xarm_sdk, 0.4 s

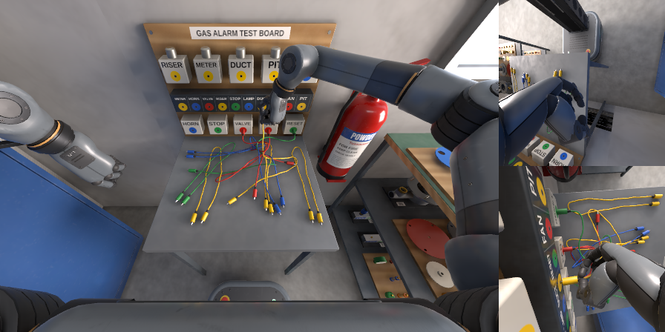R 665 -44 940, 56 63 -53, -43 -33 -84, 0, tips 15 37 108, 24 51 109, 6 44 68, -13 41 61. L 406 371 945, 62 31 -73, 44 63 64, 6, tips 17 -30 107, 25 -62 109, 6 -44 75, -13 -40 67. Base. Head 0 50. Camera 127 0 1281, 65 0 -76, 0 -100 0
right.set_servo_cartesian([665.4, -44.2, 939.7, -122.3, 4.9, -44.7])
right.set_gripper_position(0)
right.move_thumb(15.5, 37.0, 107.8)
right.move_index(24.3, 51.5, 109.2)
right.move_middle(5.6, 44.0, 68.3)
right.move_ring(-13.3, 41.0, 60.6)
left.set_servo_cartesian([406.3, 371.5, 945.0, 138.6, 14.7, 132.4])
left.set_gripper_position(57)
left.move_thumb(17.3, -30.0, 107.3)
left.move_index(25.3, -62.3, 108.9)
left.move_middle(5.6, -43.6, 74.9)
left.move_ring(-13.1, -40.1, 66.9)
base.move(0.0, 0.0, 0.0)
head.move(-0.1, 49.8)

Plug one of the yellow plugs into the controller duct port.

right.set_servo_cartesian([673.7, -44.0, 941.9, -122.1, 4.8, -44.8])
right.move_thumb(18.4, 48.0, 102.8)
right.move_index(23.3, 39.8, 101.7)
right.move_middle(5.6, 44.0, 66.6)
right.move_ring(-13.3, 42.0, 59.5)
left.set_servo_cartesian([406.7, 371.4, 944.8, 138.6, 14.7, 132.4])
left.move_thumb(17.9, -29.4, 107.5)
left.move_index(25.4, -62.2, 108.9)
left.move_middle(5.6, -43.5, 74.3)
left.move_ring(-13.2, -39.9, 66.3)
